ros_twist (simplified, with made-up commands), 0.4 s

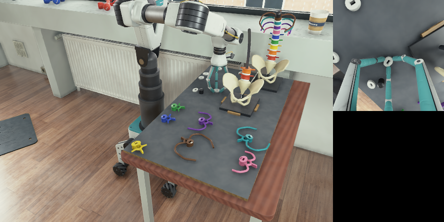R 418 9 764, 0 0 -100, 44 -90 0, 27, tips 0 -19 199, 18 10 199, -18 11 199. Base. Camera 816 -1170 1451, -43 71 -55, 87 50 -4

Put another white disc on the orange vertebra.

twist: {linear: {x: 0.006, y: -0.007, z: 0.116}, angular: {x: 0.05, y: 0.00, z: -0.05}}
gripper: {position: 0.012}
thumb: {thumb_x: 0.000, thumb_y: 0.000, thumb_z: 0.000}
index: {index_x: 0.000, index_y: 0.000, index_z: 0.000}
middle: {middle_x: 0.000, middle_y: 0.000, middle_z: 0.000}
cmd_vel: {linear: {x: 0.000, y: 0.000}, angular: {z: 0.000}}
